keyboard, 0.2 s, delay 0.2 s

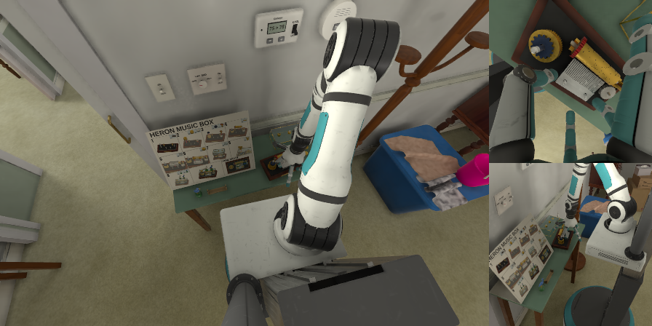R 229 849 448, 1 100 2, 99 -1 13, 77, tips 0 -46 147, 113 -36 129, 29 39 146, -27 37 146, -113 -37 129. Camera 915, 0 88 47, 100 0 0

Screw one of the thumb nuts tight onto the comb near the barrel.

> d22 r13 w19 x2
